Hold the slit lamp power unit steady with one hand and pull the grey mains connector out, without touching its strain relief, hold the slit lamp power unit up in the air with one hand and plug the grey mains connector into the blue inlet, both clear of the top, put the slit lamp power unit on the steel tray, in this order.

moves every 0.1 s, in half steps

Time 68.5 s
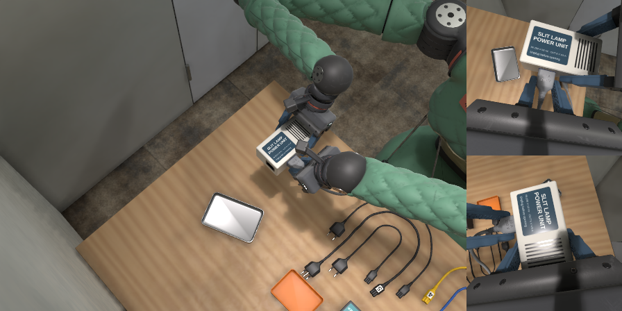C567 R522820396462586466433500575075e502825519 L526819379461583540573501569029e654731302

R504492498 L511496493
R502492498498500502500 L509496495
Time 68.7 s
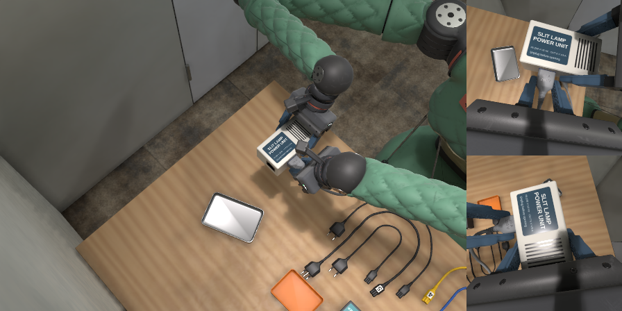C567 R522820396462586466433500574075e502825519 L526819379461583541573501568037e654732301

R504492498 L506494497
L504492500
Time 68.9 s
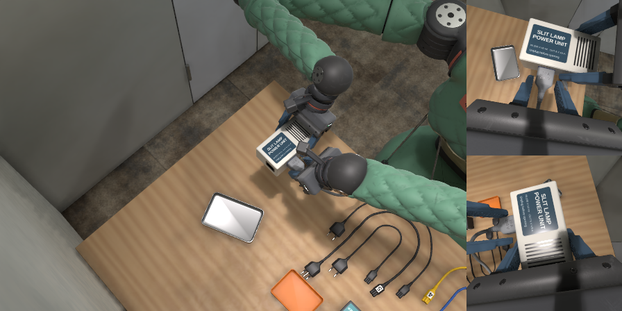C567 R522820395462586466433500574075e502825519 L526819378462583541573501568040e655732301

L506488497
R504492498 L513476489
